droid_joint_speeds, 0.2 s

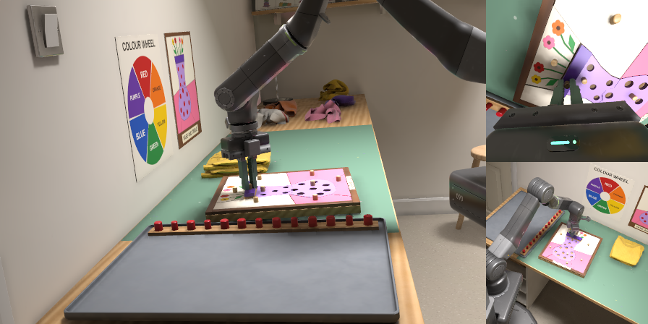R joints 29 60 66 0 54 42, 567 -348 55, 0 0 -100, -94 -34 -1, 11. Torso joints 430. Base. Camera 733 960 420, -11 -97 -23, -98 14 -10

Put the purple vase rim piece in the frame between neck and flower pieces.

[0.01, 0.02, -0.01, 0.00, 0.00, 0.04, 0.94, 0.000, 0.000, 0.000, 0.00]
